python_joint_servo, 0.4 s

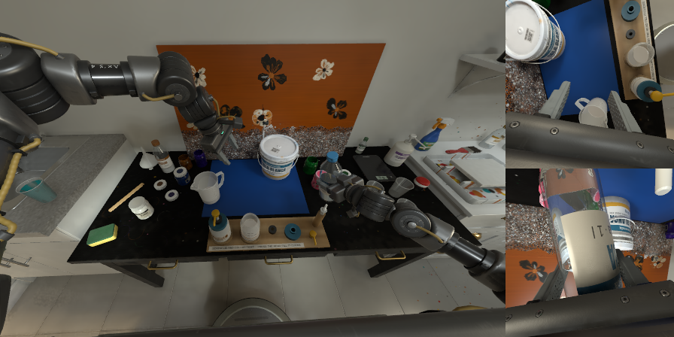R joints 13 59 -34 122 -8 -40 49, 560 -331 231, 88 20 -43, -33 91 -24, 71. L joints 110 18 -107 94 -57 13 -126, 582 50 359, 16 -32 -93, -87 41 -29, 60. Torso joints 812. Base. Head -3 46. Camera 131 -5 749, 69 -4 -72, -5 -100 0
right.servo_j([0.225, 1.028, -0.588, 2.133, -0.140, -0.707, 0.860])
right.gripper.move(0.071)
left.servo_j([1.925, 0.310, -1.862, 1.642, -0.999, 0.232, -2.199])
left.gripper.move(0.060)
torso.move(0.812)
base.move(0.000, 0.000, 0.000)
head.move(-0.052, 0.803)

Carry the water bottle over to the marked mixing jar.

right.servo_j([0.379, 0.815, -0.685, 2.126, -0.250, -0.836, 0.753])
right.gripper.move(0.068)
left.servo_j([1.945, 0.250, -1.872, 1.633, -0.950, 0.254, -2.437])
